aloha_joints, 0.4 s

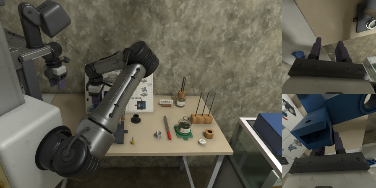R joints 122 7 -122 101 120 -61 145, 460 23 183, 0 0 -100, -93 -37 0, 28. L joints 131 48 -117 128 115 -79 72, 382 200 259, 0 0 -100, 1 -100 0, 42. Torso joints 256. Base. Camera -232 -535 763, 78 35 -52, 44 -90 6
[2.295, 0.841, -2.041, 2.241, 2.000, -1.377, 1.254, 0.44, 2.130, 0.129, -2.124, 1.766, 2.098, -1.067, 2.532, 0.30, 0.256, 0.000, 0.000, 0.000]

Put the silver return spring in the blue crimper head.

[2.295, 0.841, -2.041, 2.241, 2.000, -1.377, 1.254, 0.44, 2.130, 0.129, -2.124, 1.765, 2.098, -1.067, 2.532, 0.43, 0.256, 0.000, 0.000, 0.000]
